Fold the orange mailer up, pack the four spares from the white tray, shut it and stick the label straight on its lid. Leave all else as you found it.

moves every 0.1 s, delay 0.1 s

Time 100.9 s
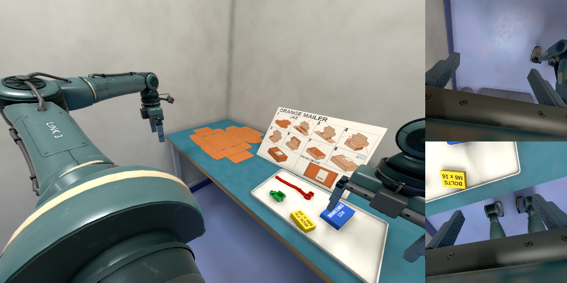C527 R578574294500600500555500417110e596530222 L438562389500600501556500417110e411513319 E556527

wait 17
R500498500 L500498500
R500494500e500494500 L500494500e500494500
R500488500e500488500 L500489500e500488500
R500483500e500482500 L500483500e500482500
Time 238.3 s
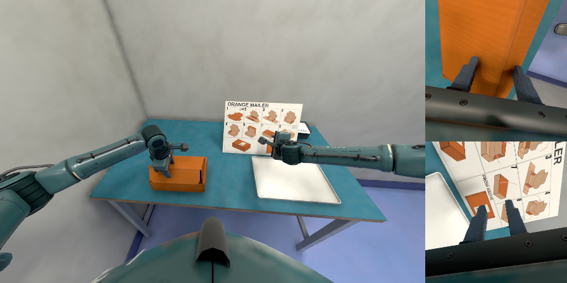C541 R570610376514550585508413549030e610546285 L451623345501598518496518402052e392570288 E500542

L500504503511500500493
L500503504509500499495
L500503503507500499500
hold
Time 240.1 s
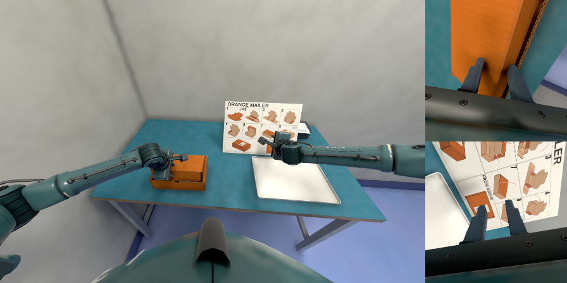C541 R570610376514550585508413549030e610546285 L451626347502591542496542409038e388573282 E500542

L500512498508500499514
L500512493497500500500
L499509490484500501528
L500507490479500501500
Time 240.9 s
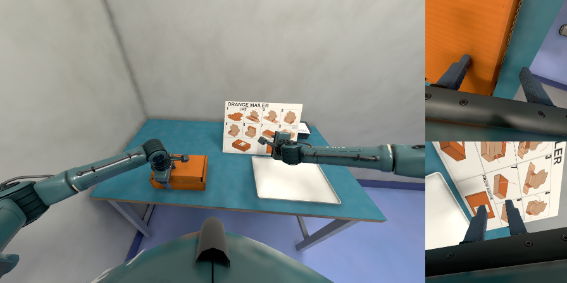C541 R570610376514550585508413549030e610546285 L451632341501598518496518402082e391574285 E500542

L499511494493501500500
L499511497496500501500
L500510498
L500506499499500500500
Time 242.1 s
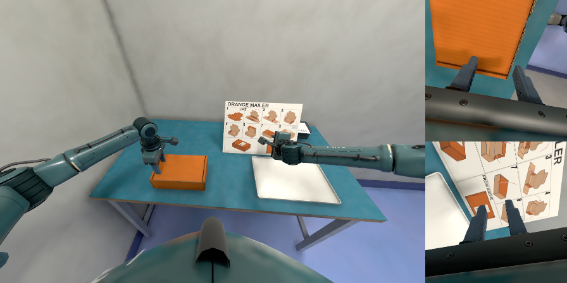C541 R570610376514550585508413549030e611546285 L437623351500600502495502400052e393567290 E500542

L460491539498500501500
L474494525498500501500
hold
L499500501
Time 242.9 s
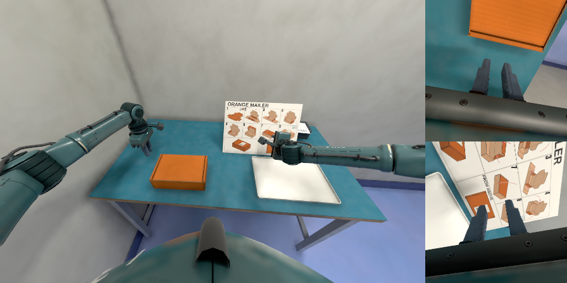C541 R570610376514550585508413549030e610546285 L422620366500600497495497400019e398562296 E500542

B504489500
B505484500
B507480501
B509476501
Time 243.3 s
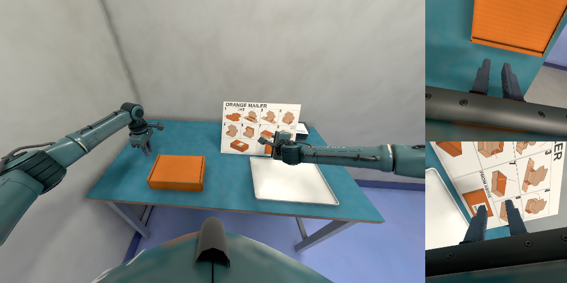C541 R570610376514550585508413549030e611546285 L422620366500600497495497400019e398562296 E500542

B510472500
B511469500
B512466500
B512464501
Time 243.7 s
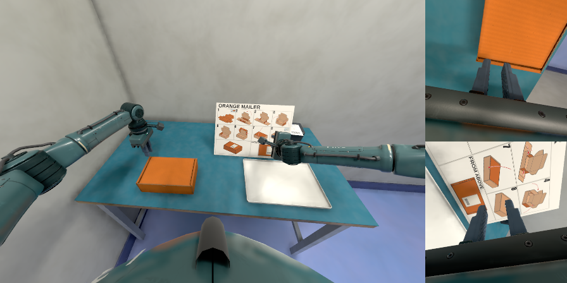C541 R570610376514550585508413549030e611546285 L422620366500600497495497400019e398562296 E500542

B513462501
B513462501
B514461500
B514461500
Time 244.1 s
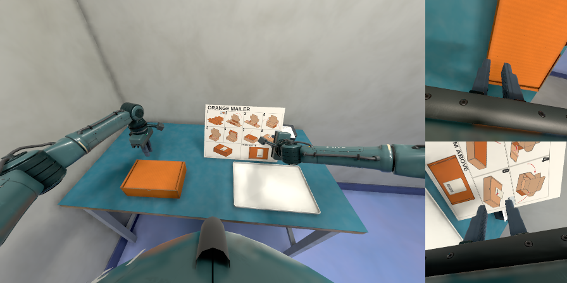C541 R570610376514550585508413549030e610546285 L422620366500600497495497400019e398562296 E500542

B514461500
B513463501
B512464501
B512466500
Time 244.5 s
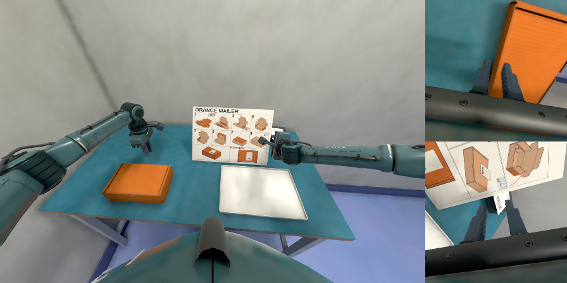C541 R570610376514550585508413549030e610546285 L422620366500600497495497400019e398562296 E500542

B511469500
B510473500
B508476500
B507479500
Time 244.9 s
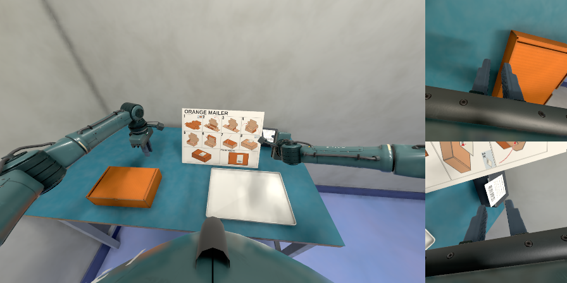C541 R570610376514550585508413549030e610546285 L422620366500600497495497400019e398562296 E500542

B506484501
B504489501
B502493500
hold
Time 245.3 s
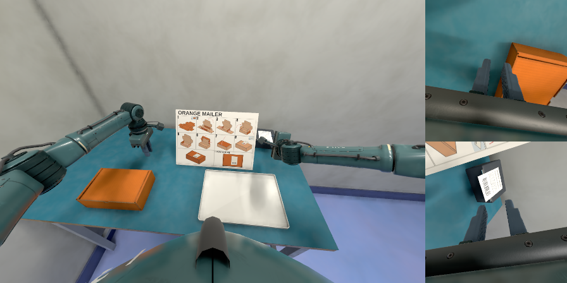C541 R570610376514550585508413549030e610546285 L422620366500600497495497400019e398562296 E500542

hold
hold
hold
hold
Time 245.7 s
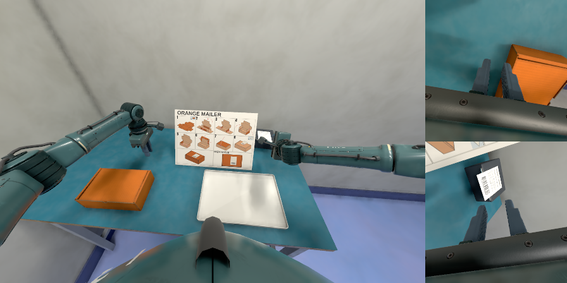C541 R570610376514550585508413549030e611546285 L422620366500600497495497400019e398562296 E500542

R503521512503500500500
R505541524506501499500
R506552532510501499500
R506547534514501498500e465545514
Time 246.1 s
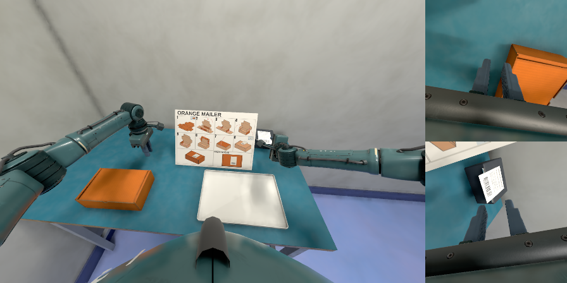C541 R571618381515547587508412546030e607552288 L422620366500600497495497400019e398562296 E500542

R506538535515500498500e460543514
R505527537513500498500
R505515534508500499500
R504506527503500499470
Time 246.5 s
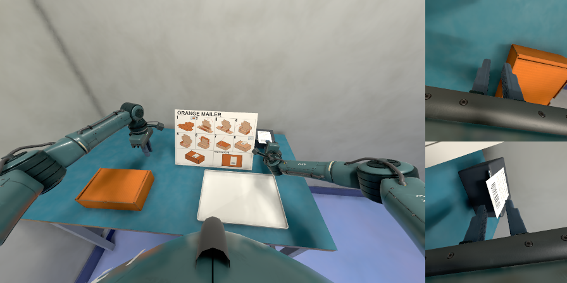C541 R574633396517529594505404528030e591569293 L422620366500600497495497400019e398562296 E500542

R503500516
R501500506
hold
hold
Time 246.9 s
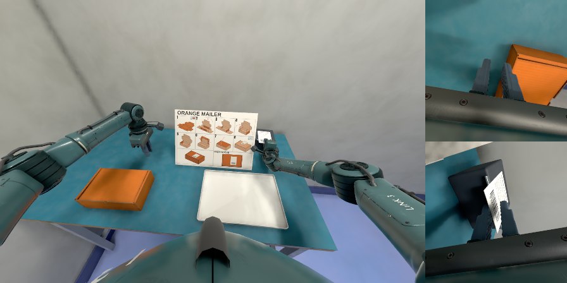C541 R575635403517526595504403526010e583573296 L422620366500600497495497400019e398562296 E500542

hold
R500501500
R500495499
R500487499
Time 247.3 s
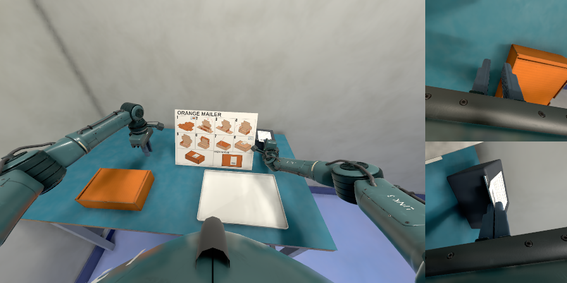C541 R576634403517526595504403525000e583573296 L422620366500600497495497400019e398562296 E500542

R500476499
R500468499
R500466499e520475499
R500468499e517476499
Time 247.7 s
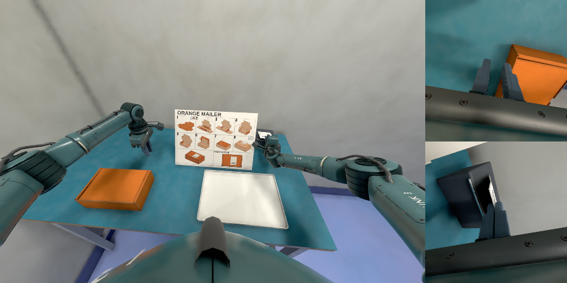C541 R575626403517526595504403526000e590567295 L422620366500600497495497400019e398562296 E500542

R500478499
hold
hold
hold
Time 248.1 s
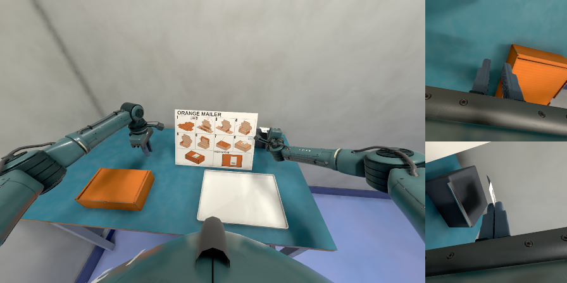C541 R575617402517526595505403526000e594561295 L422620366500600497495497400019e398562296 E500542

R496500477
R493500453
R493500440e531495477
R493499441e527494478
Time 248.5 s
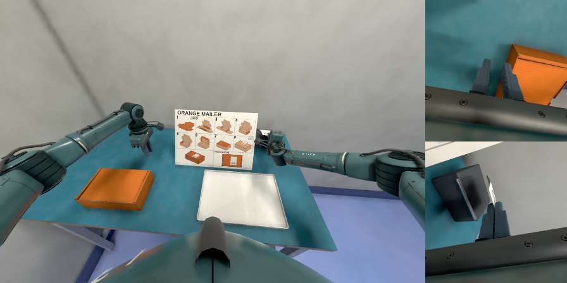C541 R574617393517526595504404526000e600560291 L422620366500600497495497400019e398562296 E500542

R492500442e523498478
R492500442e520499479
R492500441e517501480
R491500441501501500500e514504481
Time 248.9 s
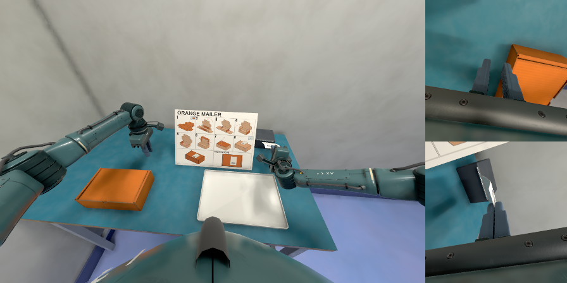C541 R570617369517526595504404526000e610558282 L422620366500600497495497400019e398562296 E500542

R486501443e508507486
R479500448e501511493
R467500456e489517505
R455501466500501500500e477524516
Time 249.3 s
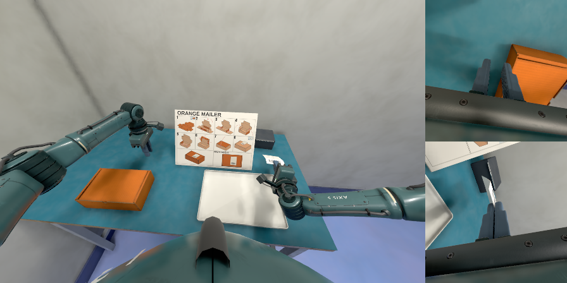C541 R564617345518526595505403525000e614561276 L422620366500600497495497400019e398562296 E500542

R447500475e465529523
R448500481e462528522
R467500489
R487500496
